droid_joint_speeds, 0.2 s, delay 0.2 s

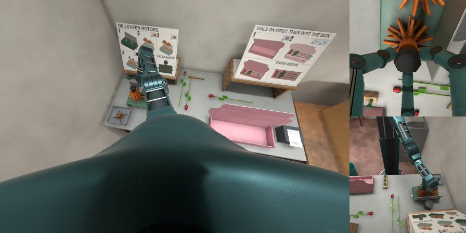R joints -14 57 29 30 -114 51, 566 174 187, 0 0 -100, 86 -52 0, 39, tips 0 -28 153, 24 14 153, -24 14 153. Torso joints 794. Base. Camera 87 -1 863, 38 -1 -93, -2 -100 0

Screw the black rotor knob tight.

[0.04, -0.23, 0.48, 0.22, -0.01, 0.51, 0.86, 0.000, 0.059, -0.019, -0.073, -0.042, -0.034, 0.072, -0.046, -0.033, 0.000, 0.000, 0.000, 0.00]
